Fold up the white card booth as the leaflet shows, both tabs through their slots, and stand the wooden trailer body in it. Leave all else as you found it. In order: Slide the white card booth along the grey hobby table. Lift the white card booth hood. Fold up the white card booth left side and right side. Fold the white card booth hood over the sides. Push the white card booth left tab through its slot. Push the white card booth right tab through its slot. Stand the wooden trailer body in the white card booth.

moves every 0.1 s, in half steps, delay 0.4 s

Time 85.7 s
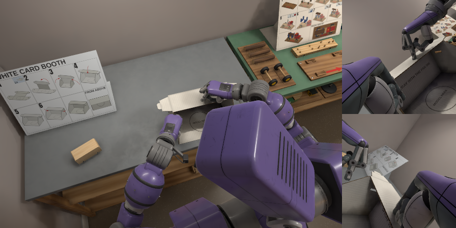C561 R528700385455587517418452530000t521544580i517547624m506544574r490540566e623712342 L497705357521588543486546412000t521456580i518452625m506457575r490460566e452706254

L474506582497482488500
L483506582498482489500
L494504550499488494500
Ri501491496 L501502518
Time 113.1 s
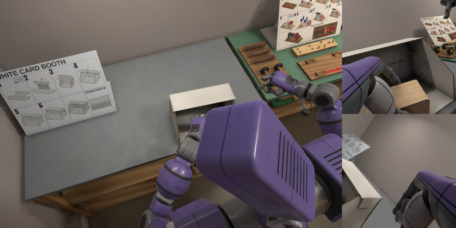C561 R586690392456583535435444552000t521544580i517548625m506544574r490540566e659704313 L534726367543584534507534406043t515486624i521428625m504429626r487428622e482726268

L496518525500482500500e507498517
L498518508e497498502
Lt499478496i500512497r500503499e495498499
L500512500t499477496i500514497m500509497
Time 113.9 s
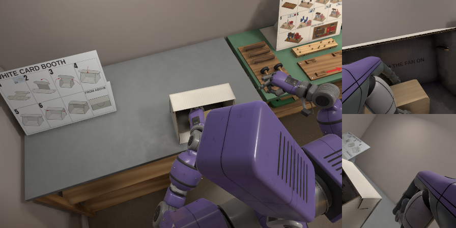C561 R586690391456583535435444552000t521544580i517548625m506544574r490540566e659704313 L531730379533584544532534411043t516485624i521427626m504428626r487428622e491728275

hold
hold
hold
L500500500
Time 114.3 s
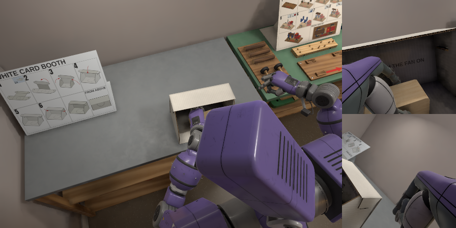C561 R586690392456583535435444552000t521544580i517548625m506544574r490540566e659704313 L531729379533584543532533411043t516486624i521428625m503428625r487428621e491728275

hold
hold
hold
L500500500
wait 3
Lt499481497i500510498m500507498r501502500
Lt500493500i500503500m500502500r500501500
Lt500501500i500499500m500499500r500499500
Lt500501500i500499500m500499500
Lt500501500i500498500m500498500r500498500
Lt500502500i500498500m500498500r500497500
Lt500505500i500493500m500493500r500492500
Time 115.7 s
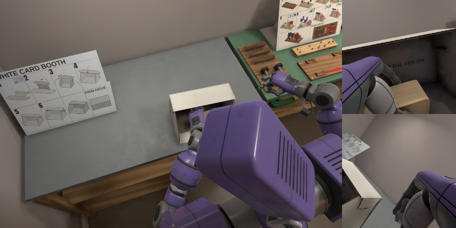C561 R586690392456583535435444552000t521544580i517548625m506544574r490540566e659704313 L531729379533584544532534411045t516487624i521427626m503428626r487428622e491728275

Lt500509500i500487500m500487500r500487500
Lt500510500i500485500m500486500r500486500
Lt500505500i500490500
Lt500501500i500497500
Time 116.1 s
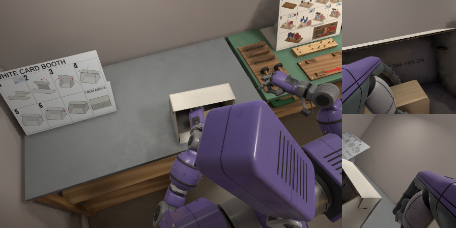C561 R586690392456583535435444552000t521544580i517548625m506544574r490540566e659704313 L531729379533584544532534411052t515490624i521423626m503424626r487423622e491728275

Lt500498500m501499500
L500498500501500502500
L502492496506496515500e490496506
L508486493513494530500e491496508
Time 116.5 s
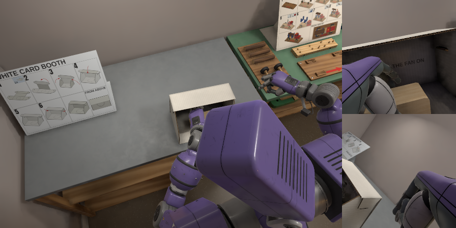C561 R586690392456583535435444552000t521544580i517548625m506544574r490540566e659704313 L531729379533584544532534411073t515498624i521409626m503410626r487410622e491728275

L508478491516494535500e505500504
L511472482515494533500t500503500i500497500m500496500r500496500e514504501
L516472456506494534500t500509500i500491500m500491500r500491500e518506494
L522476430496496533500t500514499i500489500m500486500r500490500e521508488
L525480412490498527500t500512498i500491499m500488499r500488500e520510479
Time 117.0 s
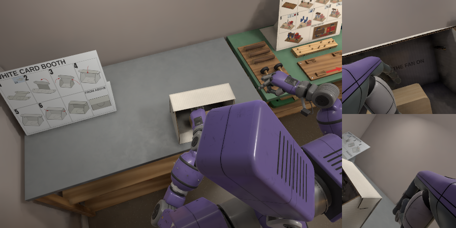C561 R586690392456583535435444552000t521544580i517548625m506544574r490540566e659704313 L531727379519585550529544415072t515497624i521410626m504410626r487410622e491728276

L527484399488500519500i500493498r500493500e521512472
L527488394490502510500r500495500e517514462
L523490404490502503500t500501500m500499500e515512459
L513494439e510506473
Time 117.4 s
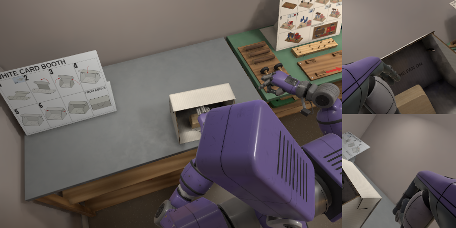C561 R586690392456583535435444552000t521544580i517548625m506544574r490540566e659704313 L534722370499585553521552417089t515506624i521401626m504401626r487401622e493729274

L504500479e502502492
Le500502500
hold
hold
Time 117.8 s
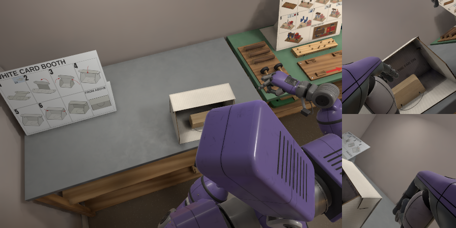C561 R586690391456583535435444552000t521544580i517548625m506544574r490540566e659704313 L539718346492588547516548414096t515513623i521394624m504394625r487393622e497731266

hold
hold
hold
hold
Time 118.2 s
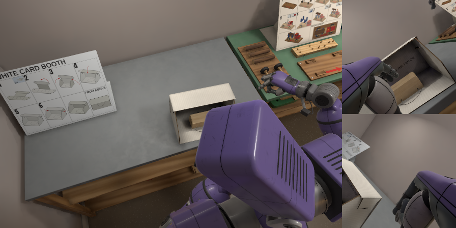C561 R586690392456583535435444552000t521544580i517548625m506544574r490540566e659704313 L539719345492588546516547413096t515512623i521394624m504394625r487393622e497732266

hold
hold
hold
hold
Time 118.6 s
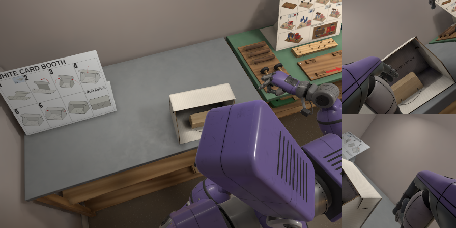C561 R586690392456583535435444552000t521544580i517548625m506544574r490540566e659704313 L539719345492588546516547413096t515512623i521394624m504394625r487393622e497732266

hold
hold
hold
hold
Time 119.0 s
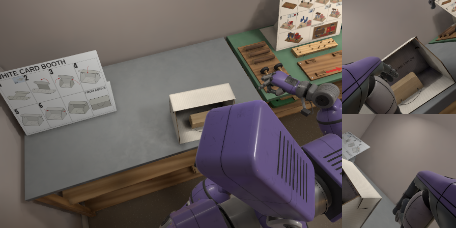C561 R586690392456583535435444552000t521544580i517548625m506544574r490540566e659704313 L539719345492588546516547413096t515512623i521394624m504394625r487393622e497732266

done
